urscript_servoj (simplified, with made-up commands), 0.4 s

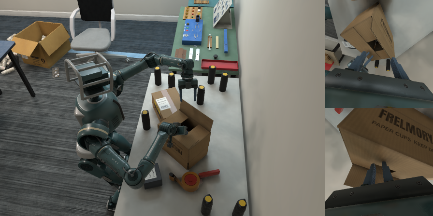R joints 84 44 -73 109 -104 65 165, 525 -78 253, 45 46 -76, -89 26 -37, 19. L joints 107 29 -83 69 -62 87 140, 548 85 365, 4 -47 -88, 100 9 0, 70. Torso joints 350. Base. Camera 489 -1031 1496, -6 68 -73, 100 5 -4
right: servoj([1.4579, 0.7617, -1.2827, 1.8954, -1.8116, 1.1274, 2.8776])
right: rq_move(210)
left: servoj([1.8607, 0.4992, -1.4547, 1.2011, -1.0874, 1.5243, 2.4516])
left: rq_move(93)
set_torso([0.350])
set_base([0.000, 0.000, 0.0000])

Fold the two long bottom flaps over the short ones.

right: servoj([1.4503, 0.7615, -1.2914, 1.8930, -1.8166, 1.1276, 2.8753])
right: rq_move(209)
left: servoj([1.7633, 0.5469, -1.4864, 1.3102, -1.1379, 1.4108, 2.4550])
set_base([0.000, 0.000, -0.0002])
